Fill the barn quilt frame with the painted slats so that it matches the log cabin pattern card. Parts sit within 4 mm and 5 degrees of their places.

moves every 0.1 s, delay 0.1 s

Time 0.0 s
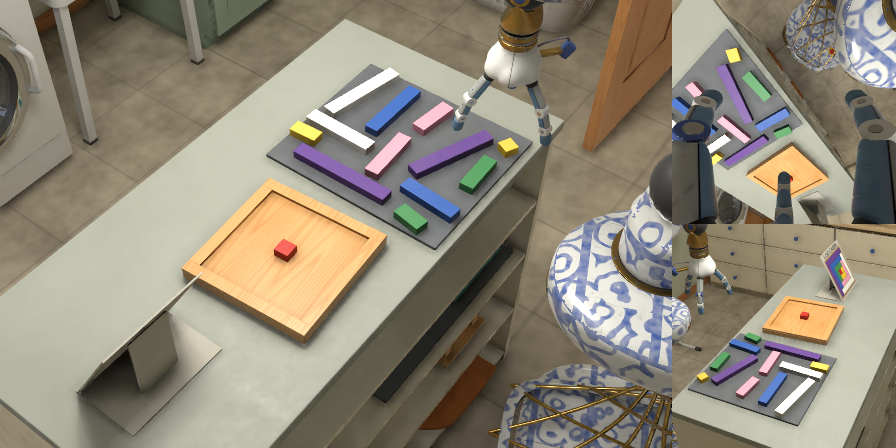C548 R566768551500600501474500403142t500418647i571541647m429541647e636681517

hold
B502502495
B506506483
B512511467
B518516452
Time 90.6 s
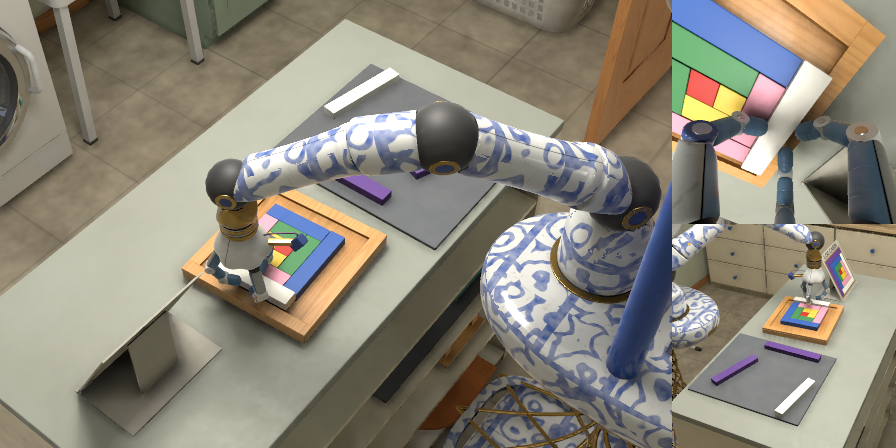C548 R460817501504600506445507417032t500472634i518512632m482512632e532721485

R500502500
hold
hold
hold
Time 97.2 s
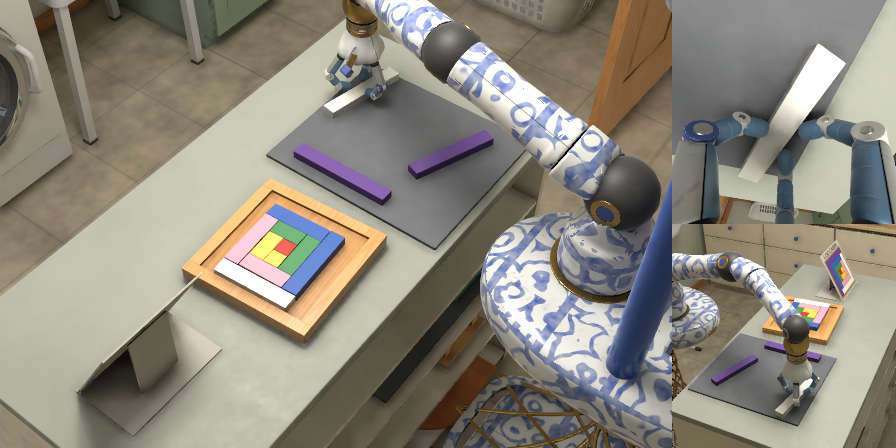C548 R509821628499600501434498575035t500474633i521514632m479514632e543741555

R486473475500499500500
R479480461500497499500
R474489450499495499500e485482462
R471495445499495499500
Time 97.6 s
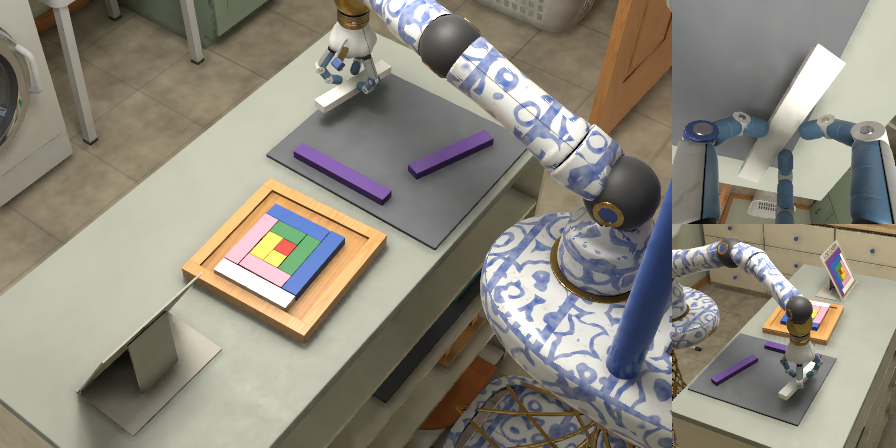C548 R503811619499600501433498574035t500474633i521514632m479514632e540732546

R471497445499495499500
R471497445499495499500
R470497445499495499500
R471497445499495498500e491497466
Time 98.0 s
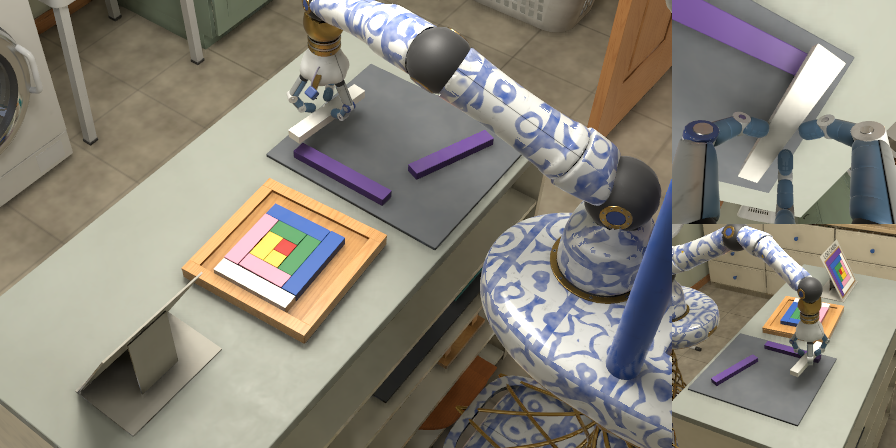C548 R490809597499600501428499569035t500474633i521514632m479514632e534726530

R471497444499495499500
R471497445499495499500
R471497445499495499500
R470497446499495499500
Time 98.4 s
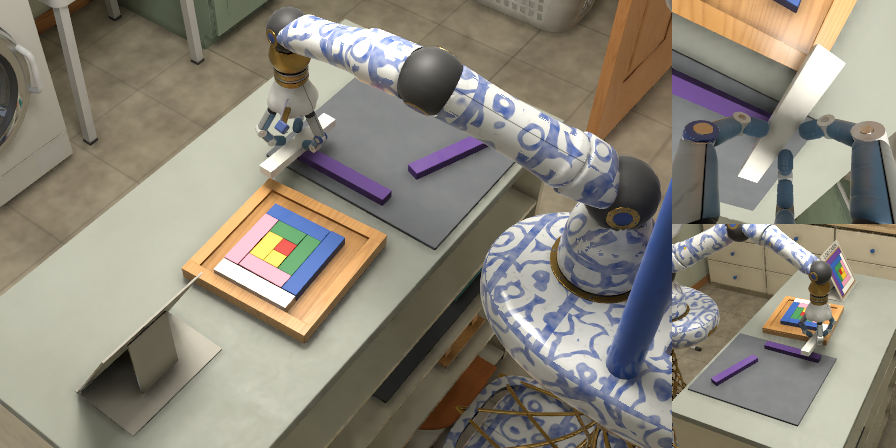C548 R476808574501600500423501564035t500474633i521514632m479514632e531724517

R470497445499495499500
R471497445499495499500e493511477
R472498447499496500500e492514479
R474501452500497500500i499499500m500499500
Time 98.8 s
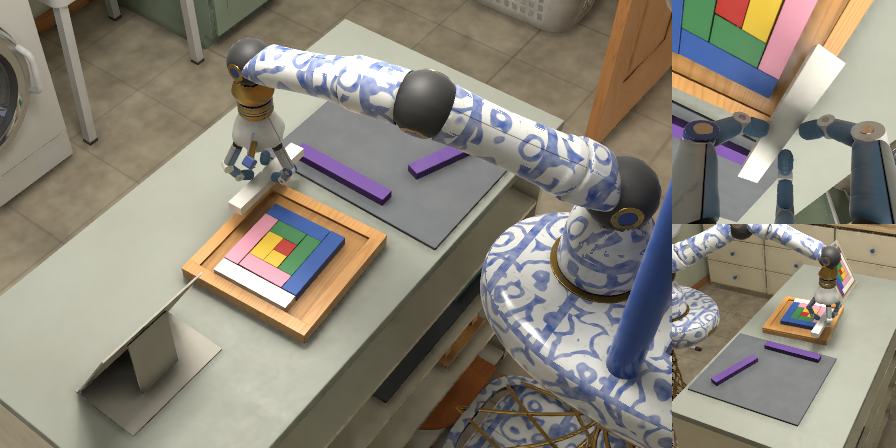C548 R463807552503600499418503558035t500474633i521514632m479514632e528727507

R478505459
R484509470499499500500
R489511480
R495508490
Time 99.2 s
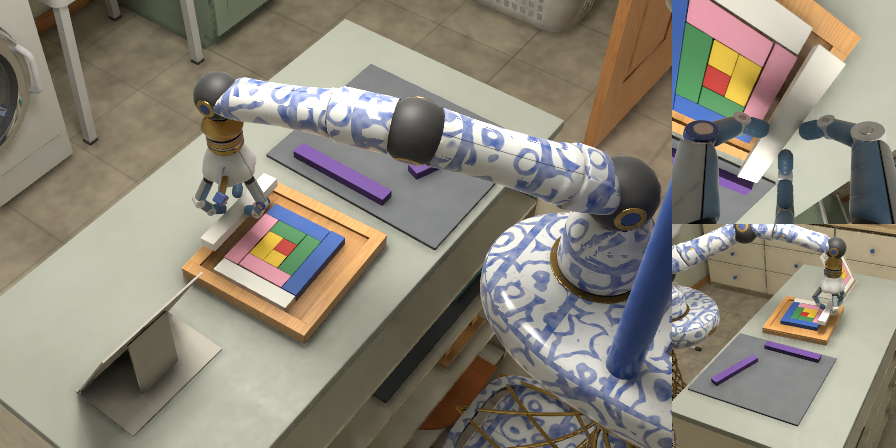C548 R453809535503600499417503555035t500474633i521514632m479514632e525734502

hold
R500500500
hold
R500501501500500501500
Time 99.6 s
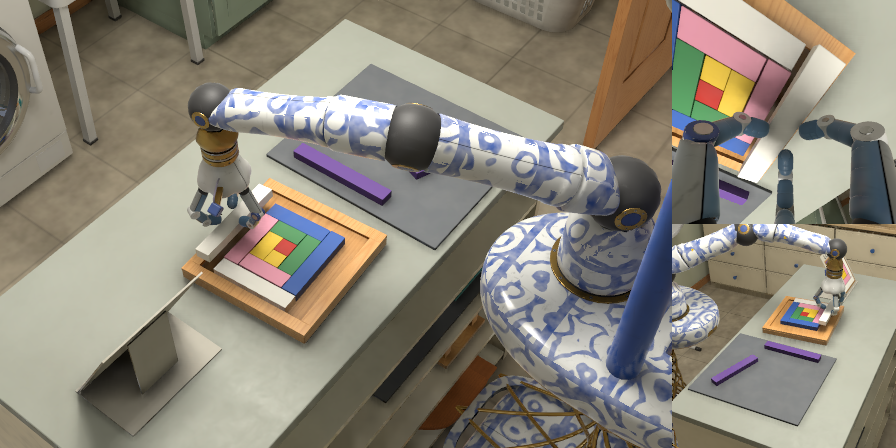C548 R451811532503600498417503555035t500474633i521514632m479514632e524736501

R501506500501500503500
R502511500501500505500
R502512499501500504500
R503509499
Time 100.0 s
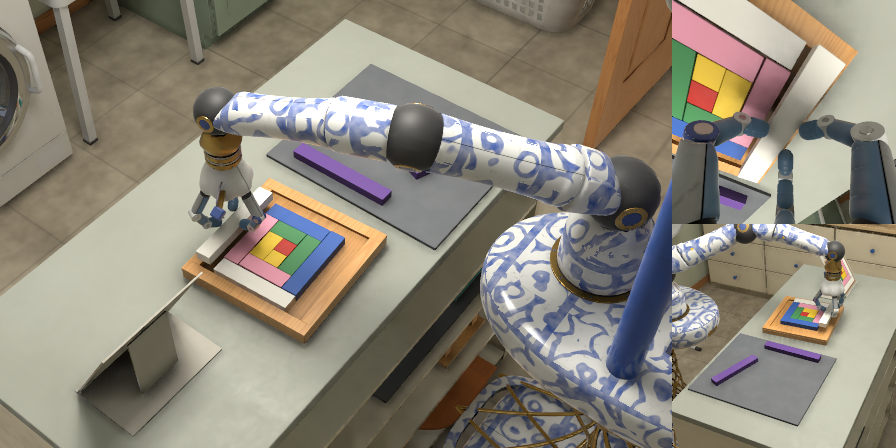C548 R451814532499600499417500555035t500474633i521515632m479514632e525734499

R502505499
hold
hold
hold
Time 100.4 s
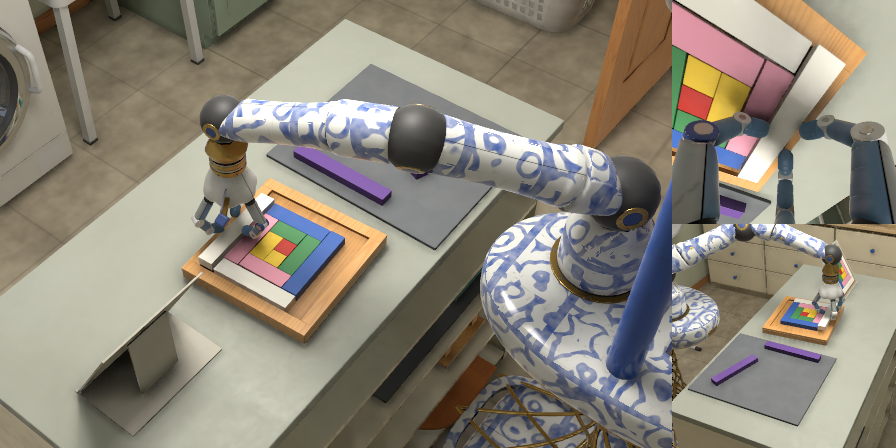C548 R452816532498600500417498555035t500474633i521515632m479514632e525733498

R501501500500499499500
R501502500
R501503500
hold
R500501500
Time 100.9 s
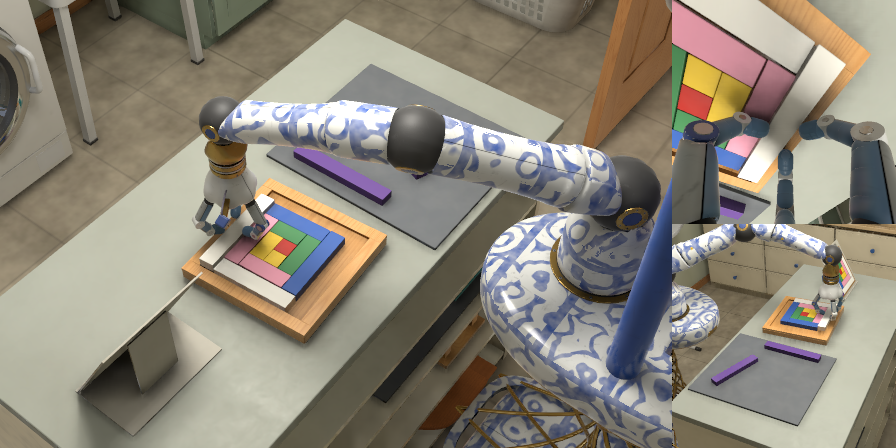C548 R452817532499600500416499555035t500474633i521515632m479514632e525733498

hold
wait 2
Rt500501500i500499500m501499500
Rt500501500i499500500m501500500
Rt500499500i501501500m499501500
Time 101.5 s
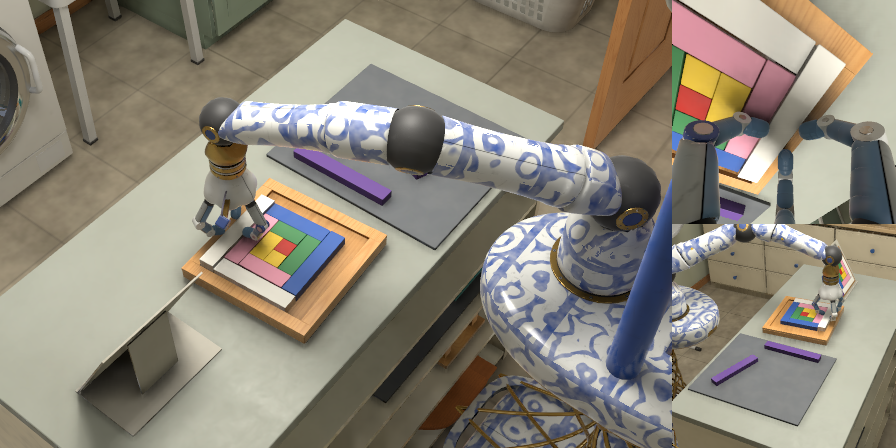C548 R452818532499600500416499555035t500474633i521514632m479514632e525734498

Rt500498500i502501500m498501500
Rt500495500i505502500m495502500
Ri505501500m495501500
hold
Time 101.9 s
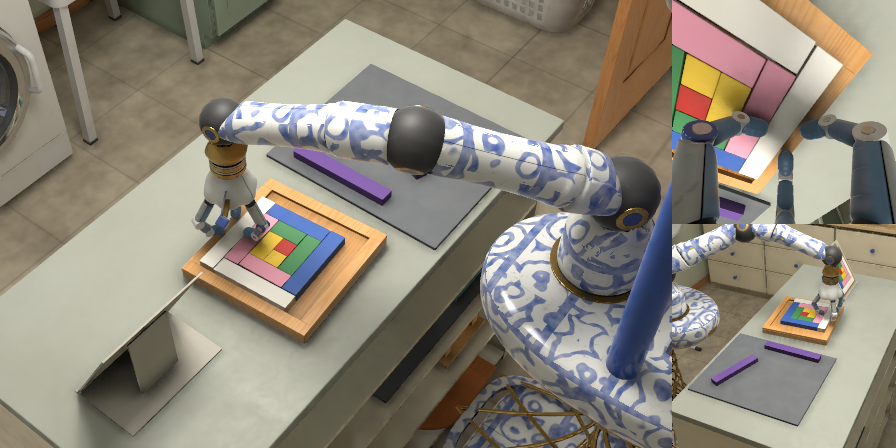C548 R452817532499600500416499555040t500472633i523516632m477515632e525734498

hold
hold
hold
R508491504t500499500i502500500m499500500
R517483510500501500500
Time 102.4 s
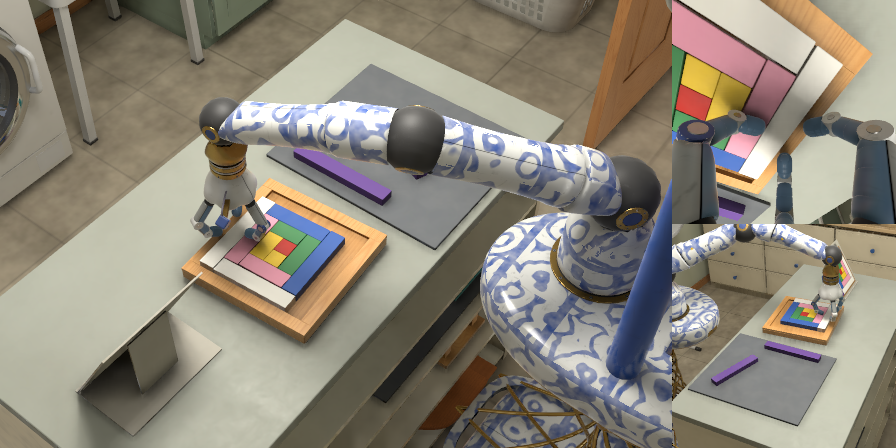C548 R452817532499600500416499555046t500469633i526516632m474516632e525734498

R531483518500503500500m499500500
R541489524500506500500e517468494
R550495529500508499500
R554498532500509499500
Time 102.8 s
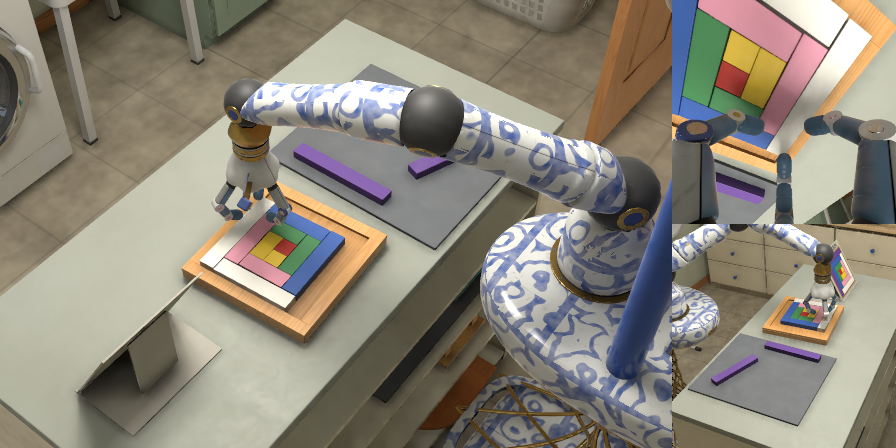C548 R464812538498600500419498558048t500468633i528516632m473516632e530722496

R556499534500509499500
R556499534501509499500
R556500534501509499500e517480509
R556500534500508499500e515483511
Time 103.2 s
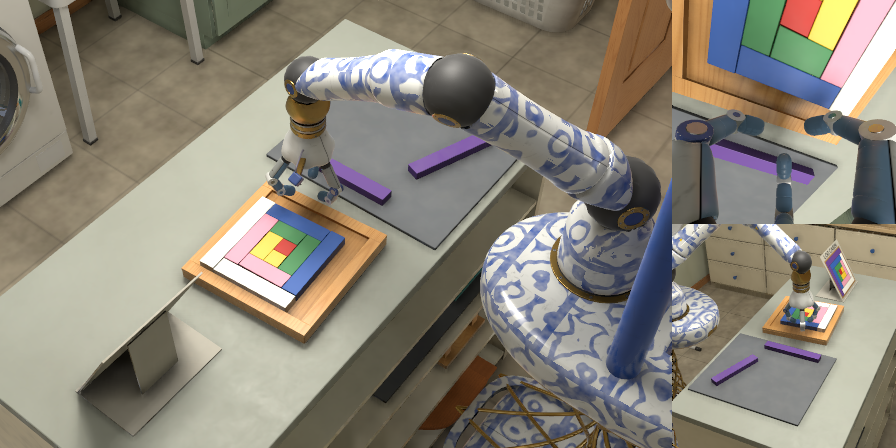C548 R487811550498600500427498568048t500468633i528516632m473516632e539710498

R557500534500508499500
R556500534500509499500
R556500534500509499500
R556500534500509499500
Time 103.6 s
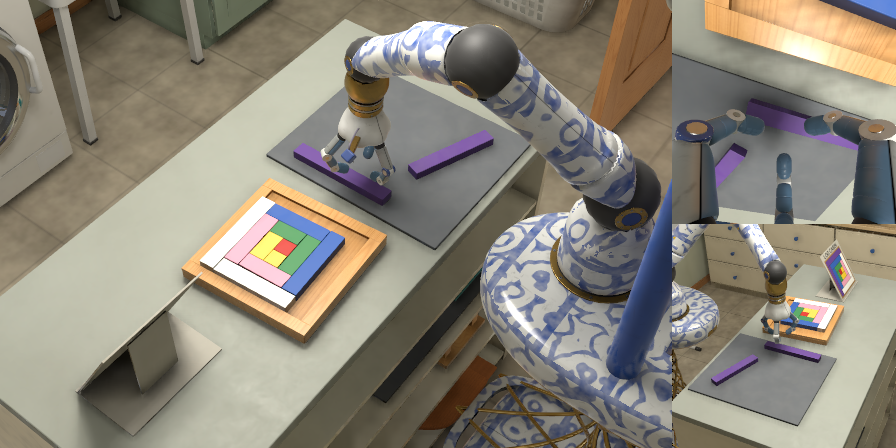C548 R511811563498600501435498576048t500468633i528516632m473516632e546702504

R555500534501509499500e511492519
R554500533501508499500e509495520
R549503529500506499500e508497522
R543507526500504500500e506500523
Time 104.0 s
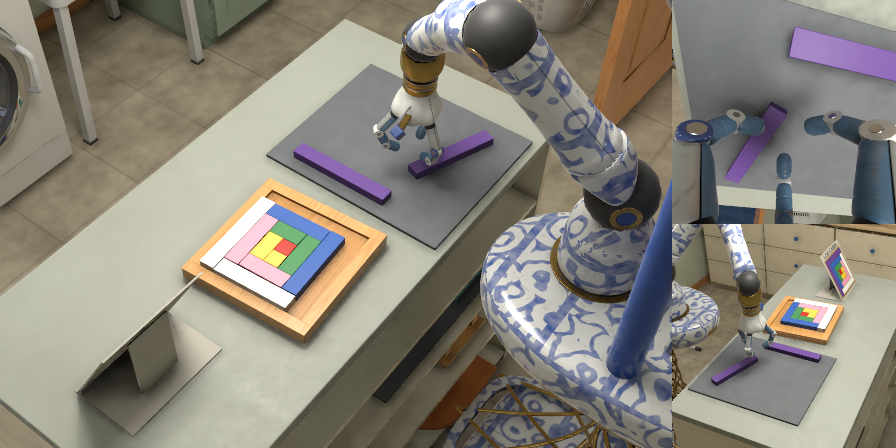C548 R535811576498600501445498584048t500468633i528516632m473516632e552698513

R531510519
R521512512
R510509506
hold
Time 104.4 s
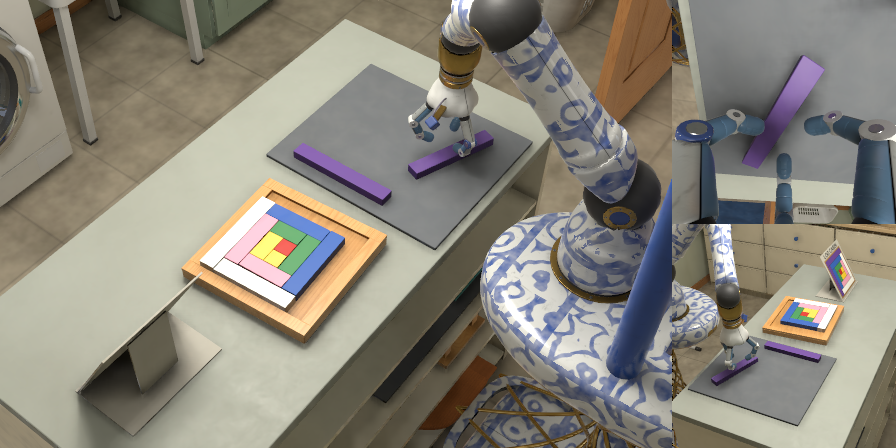C548 R550815584498600501448498586048t500468633i528516632m473516632e554699521

hold
hold
R500506501500500499500
R501512501500500498500
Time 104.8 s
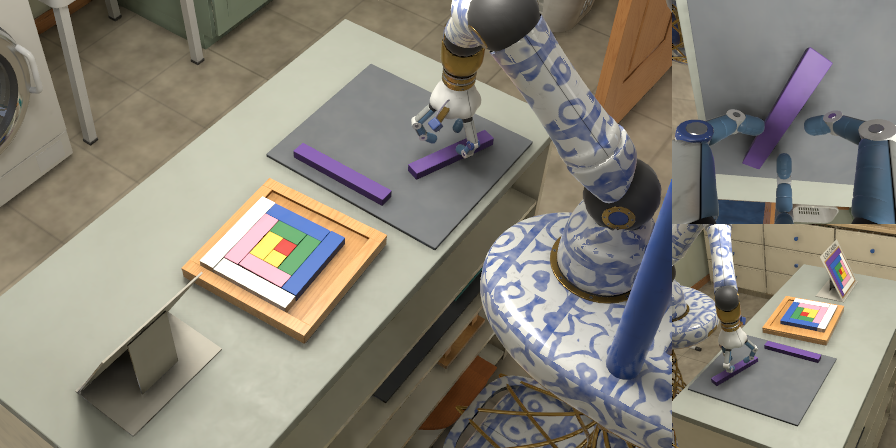C548 R550816584498600501448498586048t500468633i528516632m473516632e554699522

R500514501
R500512500
hold
hold
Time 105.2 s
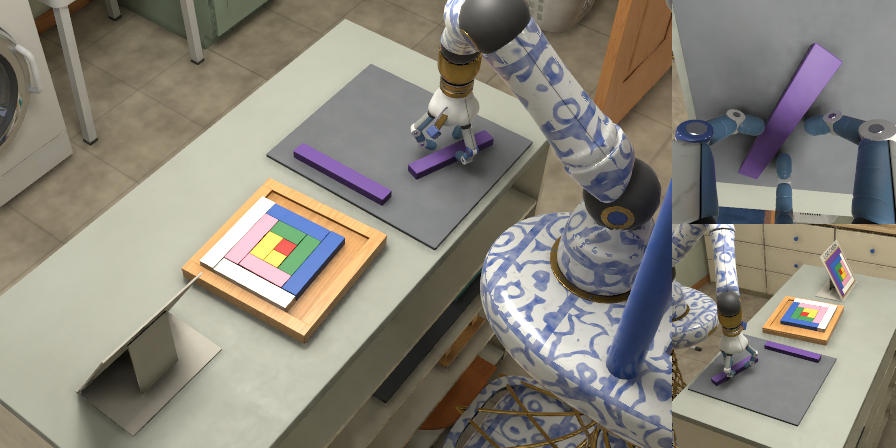C548 R551821585500600501448499586048t500468633i528516632m473516632e551702524

R500500500
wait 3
Rt500505500i495497500m505497500
Rt500510500i490494500m509494500
Rt500510500i490494500m510494500
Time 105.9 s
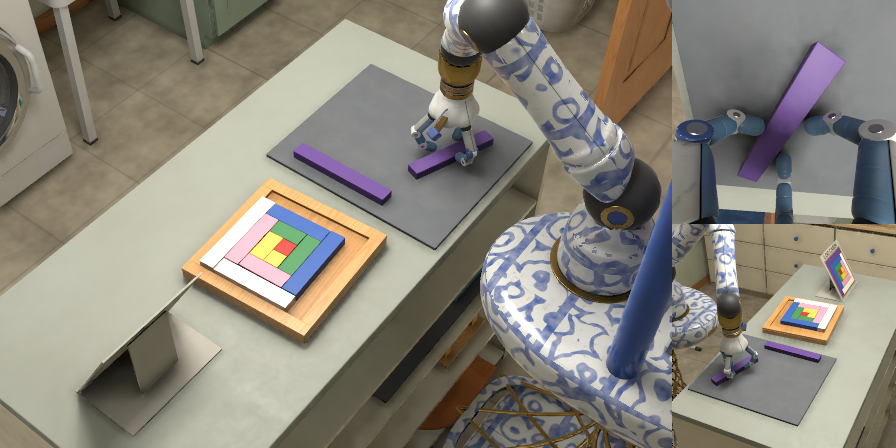C548 R551822585500600501448499586046t500469633i527516632m473515632e551702525

Rt500501499i500500499m500500499
Rt500502498i501498498m500498498
hold
hold
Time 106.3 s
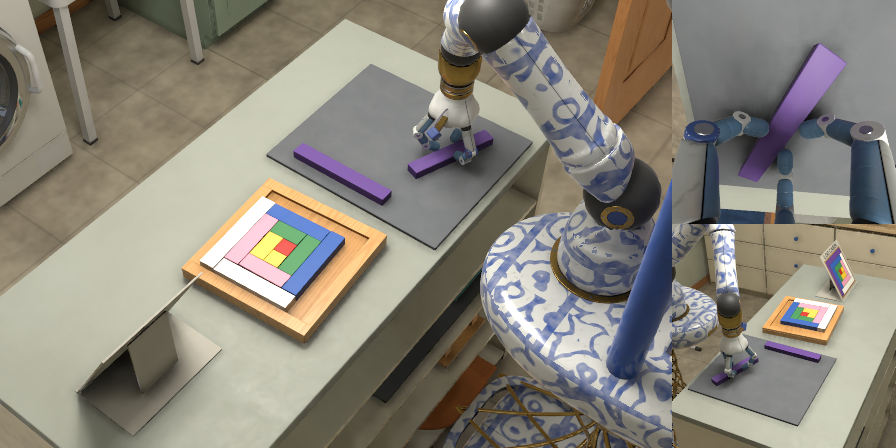C548 R551822585500600501448499586036t500473633i522514632m478514632e551702525

Rm499498499
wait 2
R499490499
R495480496500501500500
R486473490500506500500
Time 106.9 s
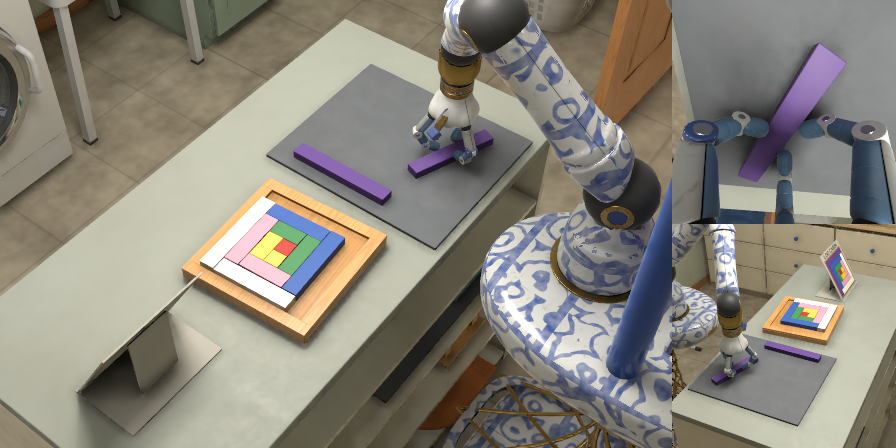C548 R551821584500600501448499586037t500473633i522514632m478514632e552702524

R475473483499512500500
R462480474499521500500e491500466
R453489467499528500500e484508463
R447495464499531500500e481513463
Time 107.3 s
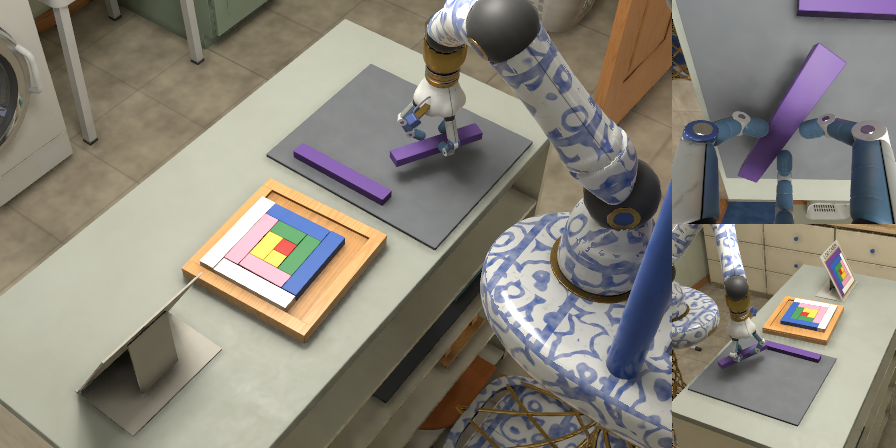C548 R540810578499600501464499593037t500473633i522514632m478514632e552698513

R447496463498531500500e483516466
R447496463498531500500e483517468
R447497464498532500500e484519470
R447497464499532500500e485520472
